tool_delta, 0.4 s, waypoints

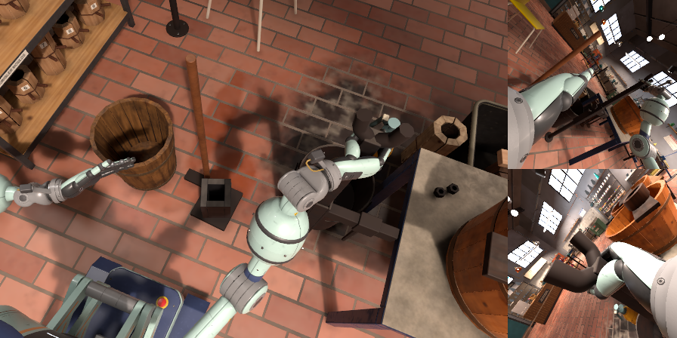R 297 654 373, 36 10 93, 93 4 -37, 16, tips 13 33 122, 19 68 123, 5 60 123, -12 70 121. L -308 920 311, 89 0 -45, -45 -3 -89, 28, tips 55 -104 75, 26 -140 101, 5 -154 102, -18 -145 97. Camera 1719, 6 92 39, 100 -7 0

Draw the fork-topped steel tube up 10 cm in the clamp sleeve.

R538499492500499497485t507530487i502487497m499494497r500497499 L501502499500500500501t500500500i501498497m500500500r500500500
